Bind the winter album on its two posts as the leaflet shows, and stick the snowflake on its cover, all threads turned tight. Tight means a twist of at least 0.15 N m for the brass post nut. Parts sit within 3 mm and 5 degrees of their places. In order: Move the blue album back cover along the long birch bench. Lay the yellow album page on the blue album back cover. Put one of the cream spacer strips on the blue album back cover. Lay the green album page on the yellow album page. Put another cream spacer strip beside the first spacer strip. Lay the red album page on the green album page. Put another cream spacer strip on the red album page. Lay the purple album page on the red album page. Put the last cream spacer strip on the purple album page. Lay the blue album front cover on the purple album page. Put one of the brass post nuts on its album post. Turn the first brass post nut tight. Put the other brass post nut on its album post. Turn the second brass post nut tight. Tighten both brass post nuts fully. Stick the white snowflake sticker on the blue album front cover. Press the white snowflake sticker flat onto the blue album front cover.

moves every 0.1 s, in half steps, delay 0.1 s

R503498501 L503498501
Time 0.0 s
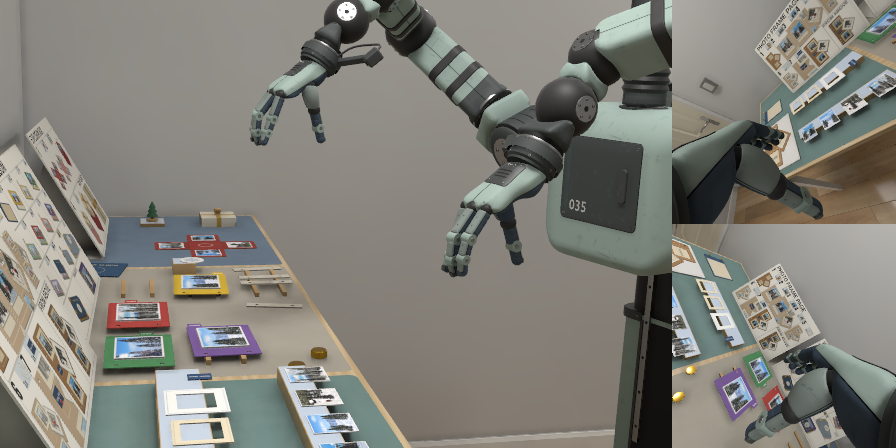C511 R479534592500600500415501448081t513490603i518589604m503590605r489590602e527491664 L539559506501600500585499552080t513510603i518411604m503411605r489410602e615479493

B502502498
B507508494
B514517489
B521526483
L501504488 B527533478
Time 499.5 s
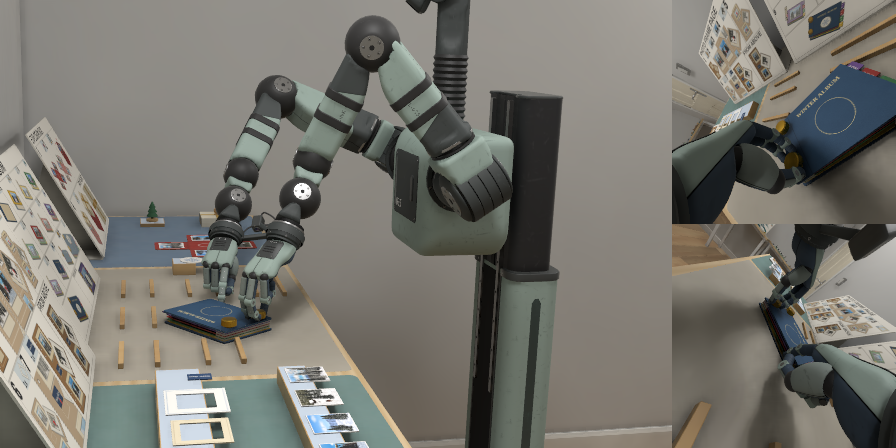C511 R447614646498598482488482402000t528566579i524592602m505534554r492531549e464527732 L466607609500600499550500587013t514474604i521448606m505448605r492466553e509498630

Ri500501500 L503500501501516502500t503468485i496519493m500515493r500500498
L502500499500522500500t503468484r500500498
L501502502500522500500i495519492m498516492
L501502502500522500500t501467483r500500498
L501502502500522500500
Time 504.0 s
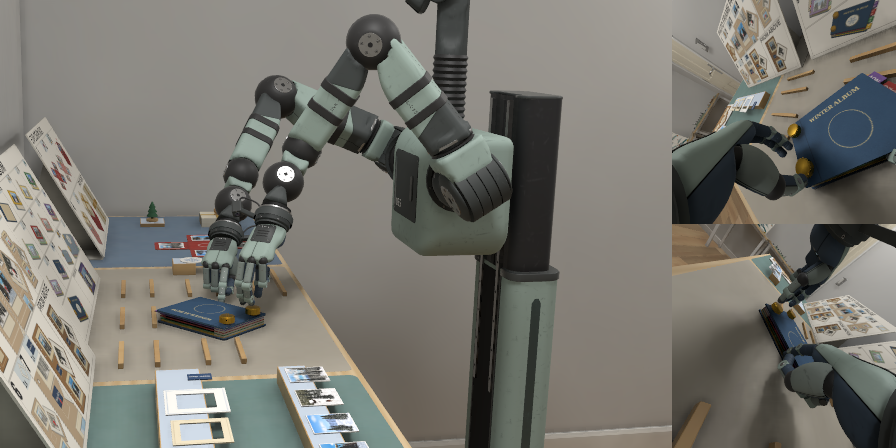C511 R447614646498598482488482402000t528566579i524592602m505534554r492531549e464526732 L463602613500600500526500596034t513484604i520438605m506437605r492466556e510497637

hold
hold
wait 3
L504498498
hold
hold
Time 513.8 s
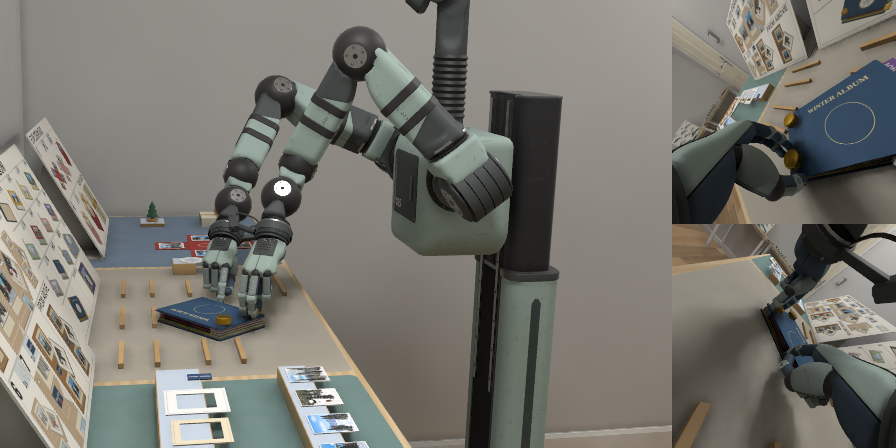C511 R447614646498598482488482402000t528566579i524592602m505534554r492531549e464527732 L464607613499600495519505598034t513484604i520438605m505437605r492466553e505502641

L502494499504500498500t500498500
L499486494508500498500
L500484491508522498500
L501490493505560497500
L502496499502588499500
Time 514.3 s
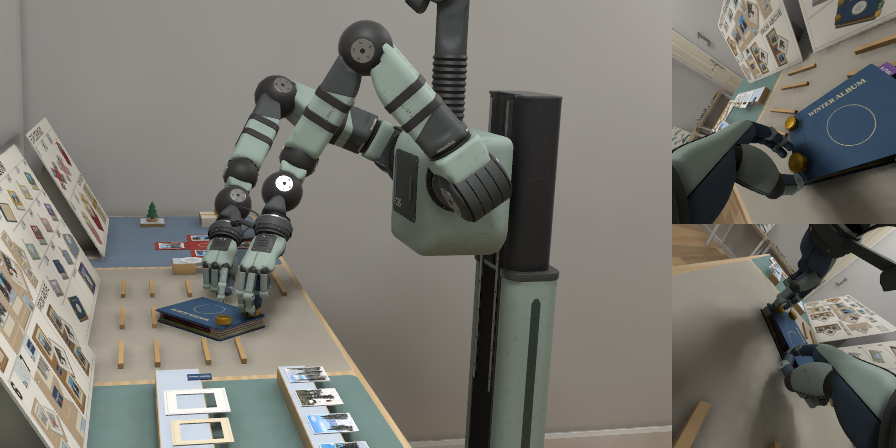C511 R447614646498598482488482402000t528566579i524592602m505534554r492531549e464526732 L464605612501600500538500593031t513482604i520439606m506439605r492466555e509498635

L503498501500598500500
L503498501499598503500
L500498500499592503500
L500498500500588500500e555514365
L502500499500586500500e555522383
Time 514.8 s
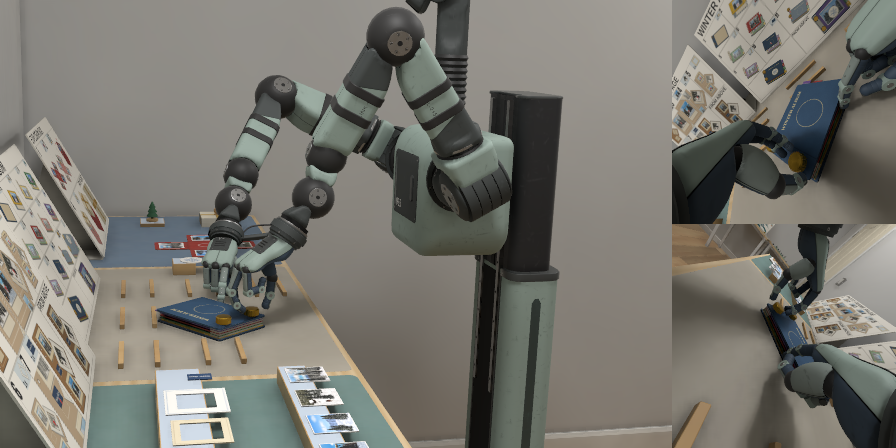C511 R447614646498598482488482402000t528566579i524592602m505534554r492531549e464527732 L464605612500600500594499533031t513482604i520439606m506439605r492466555e521495609

L502500499498588501500e546526407
L502496499498592501500
L501496502498594501500
L503498501499566503500
hold
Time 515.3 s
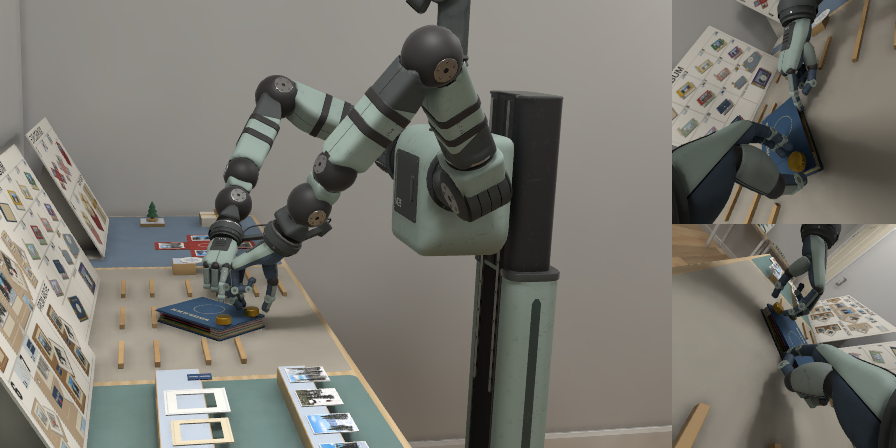C511 R447614646498598482488482402000t528566579i524592602m505534554r492531549e464527732 L464605612500600500592500460031t513482604i520439606m506439605r492466555e531503590

hold
Ri500501500
hold
hold
hold
L499502503503500505500
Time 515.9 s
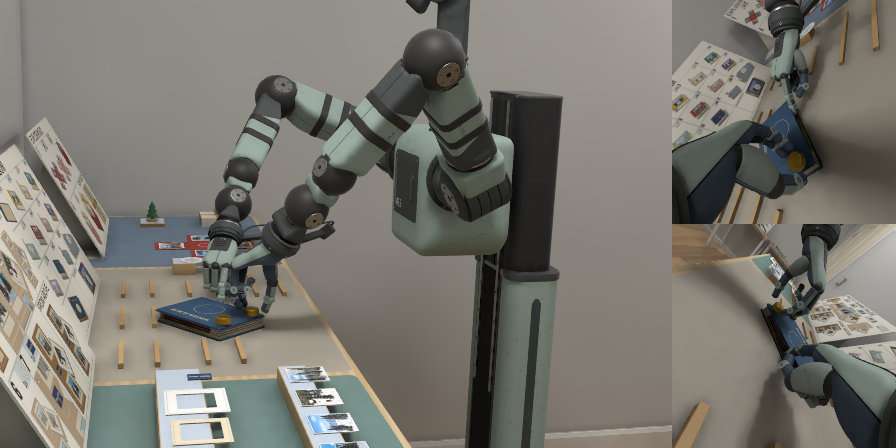C511 R447614646498598482488482402000t528566579i524592602m505534554r492531549e464527732 L464605612500600500591500458031t513482604i520439606m506439605r492466555e531503590

L495506504504500509500
L497508504503500507500
L499508503
L501506502
L501504502
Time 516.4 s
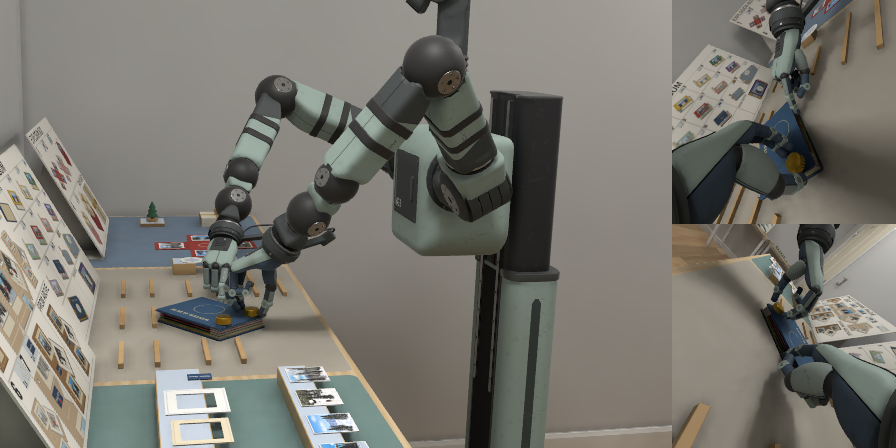C511 R447614646498598482488482402000t528566579i524592602m505534554r492531549e464527732 L463607612495600502591505458031t513482604i520439606m506439605r492466555e530506587

Ri501500500
hold
hold
hold
Ri499500500
L502498504
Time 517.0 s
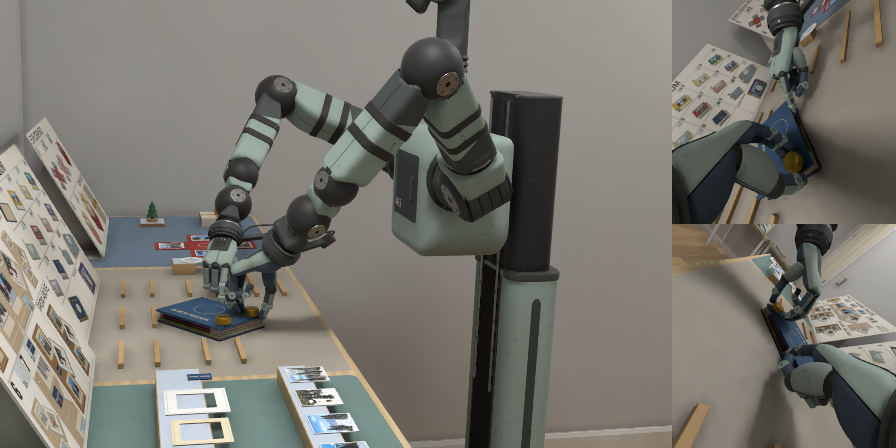C511 R447614646498598482488482402000t528566579i525592602m505534554r492531549e464527732 L463608612495600502591505458031t513482604i520439606m506439605r492466555e530506587

hold
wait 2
Lt500497500i500505500m500504500
L501498502t500494500i500507500m500507500
Lt500491500i500507500m500510500
Lt500496500i500507500m500505500
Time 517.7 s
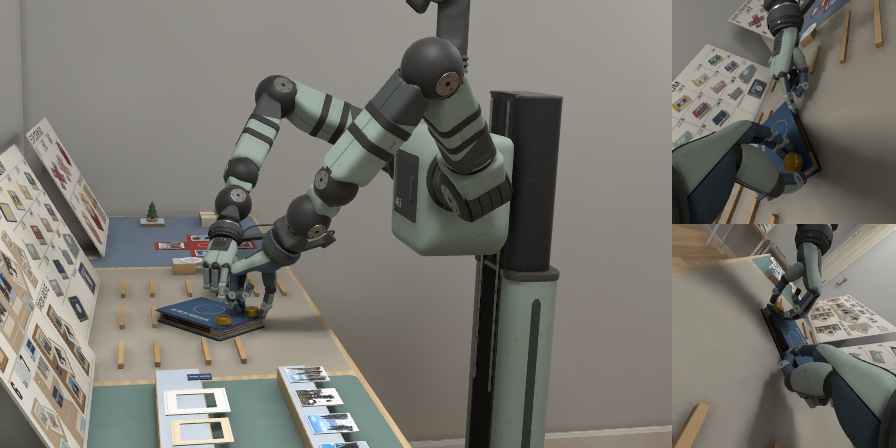C511 R447614646498598482488482402000t528566579i524592602m505534554r492531549e464527732 L463608612495600502591505458023t513479605i520444606m506444605r492466555e530506587

Lt500499500i500503500m500501500
Lt500495498i499504498m500501498
Lt501490497i499505498m500504498r500500498
Lt501489497
Lt501493499i499504499m500502500r500500497
hold
Lm499502499r500500498
Lr500500498
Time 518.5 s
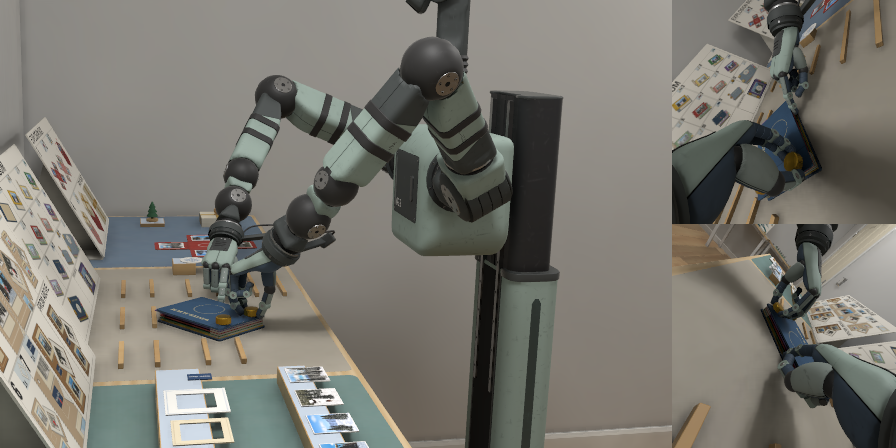C511 R447614646498598482488482402000t528566579i524592602m505534554r492531549e464527732 L463608612495600502591505458019t513478605i520446606m505446605r492466550e530506587

hold
Lm500502499r500500498
hold
L501498502500506500500t501489497i499506498m500504499r500499498
L501498502500516500500t501487497i499507498
L501498502500518500500t501486496i499508498m500505498
L501498502498512501500t501486496m500505498r500499499
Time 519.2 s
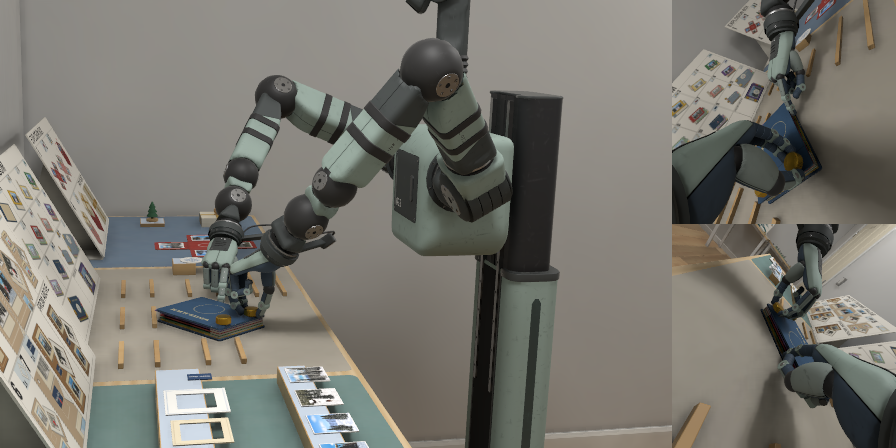C511 R447614646498598482488482402000t528566579i524592602m505534554r492531549e464527732 L463608612496600503587505451018t513477604i520446606m505447605r492465548e530506587

Li499509497
Lt500486496
hold
L504498503500506500500t501481493i498512496m500507497r500499499
L503498501500516500500t501478492i498513496m500508497
L501498502500518500500t501478492i498514496
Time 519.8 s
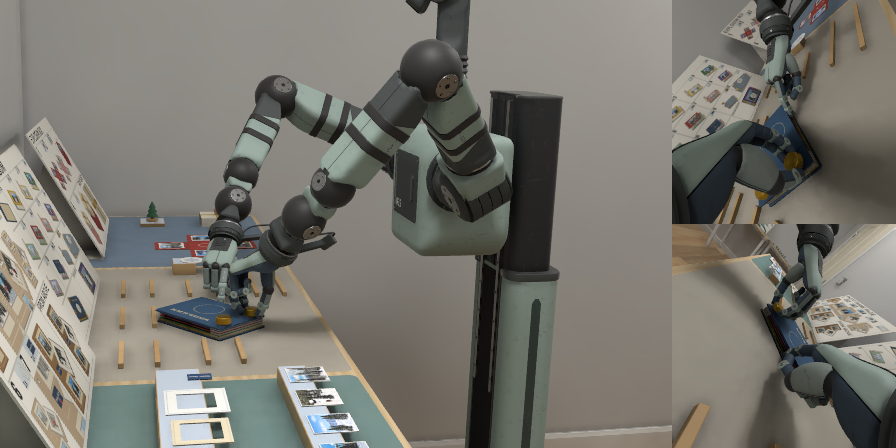C511 R447614646498598482488482402000t528566579i524592602m505534554r492531549e464527732 L463608612496600502584505447017t513476604i520446606m505448605r492464547e529507586

Lm500508497
L502498504500504500500i497515495
Ri500501499
hold
L501498502500506500500t501476491i498516494m500508496
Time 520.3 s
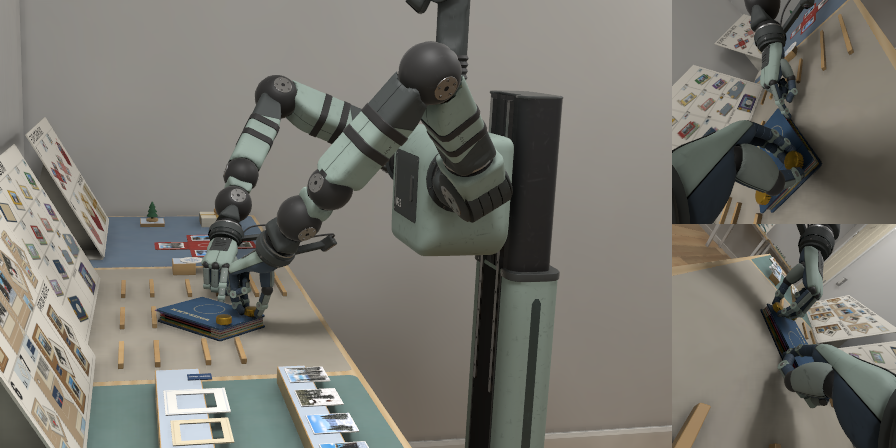C511 R447614646498598482488482402000t528566579i524592602m505534554r492531549e464527732 L463608612496600503581505441016t513476604i520446606m505449605r492464547e529507586

L501498502500516500500
Ri501502500 L501498502500518500500
L503498501500512500500m500508497
Ri500501500
L504498503
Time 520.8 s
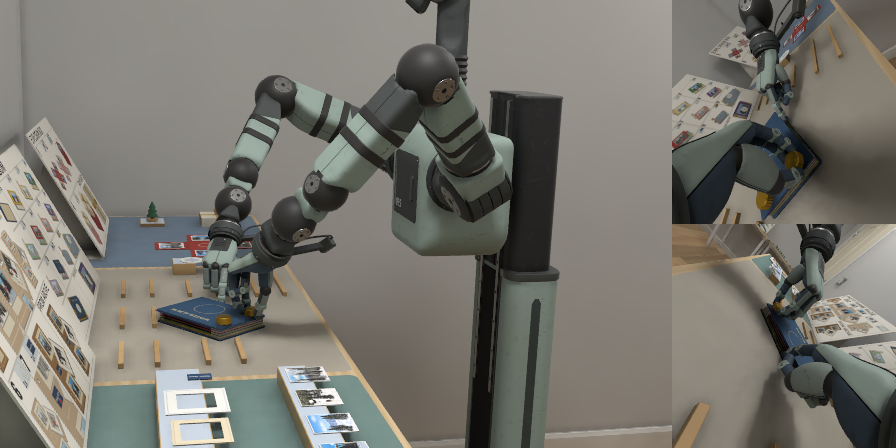C511 R447614646498598482488482402000t528566579i525592602m505534554r492531549e464527732 L463608612496600504574505433016t513476604i521446606m505449604r492464547e528508586

hold
L502498504500506500500t501475490i496516494
L502498504500516500500t501474490
Ri499502499 L501498502498520501500
hold
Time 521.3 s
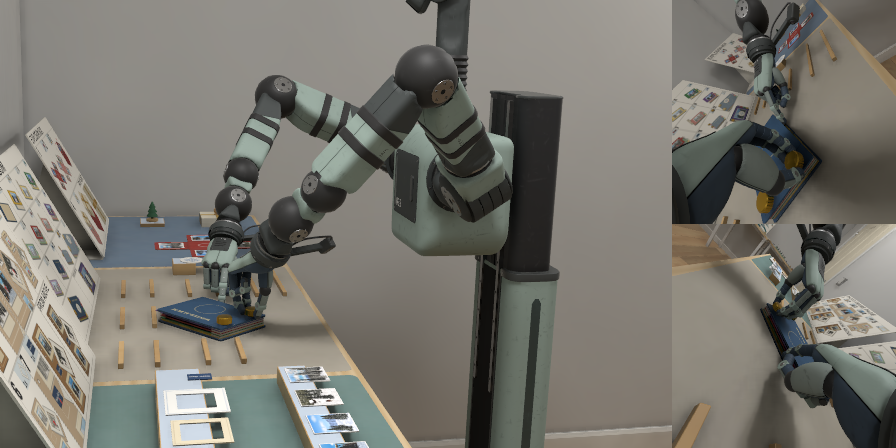C511 R447614646498598482488482402000t528566579i525592602m505534554r492531549e464526732 L463608612497600504568505427016t513476604i520446606m505449605r492464547e527509586

hold
hold
L503498501500512500500t501473489i498518493m499509496
L503498501500520500500t501472488
Ri499502500 L501498502500516500500
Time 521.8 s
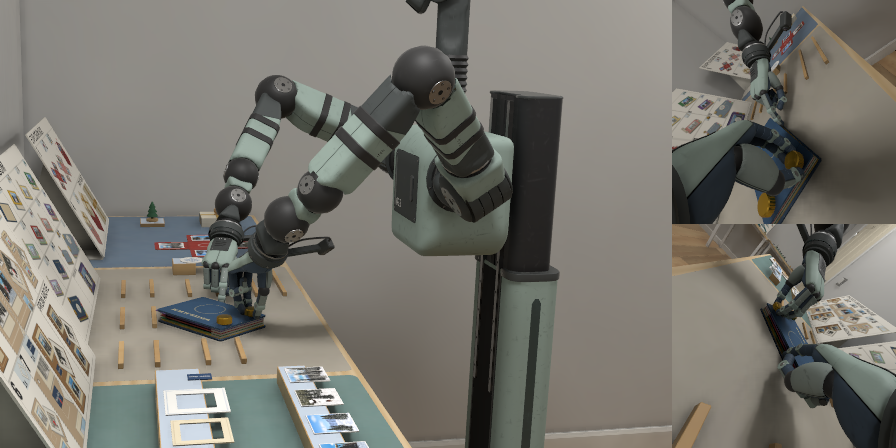C511 R447614646498598482488482402000t528566579i525592602m505534554r492531549e464527732 L463608612497600504562505422015t513476604i521446606m504449605r492464547e526509586

hold
L502498504
Ri499502499
Ri499503499
hold
L502498504500508500500t502471487i495519492m501510495
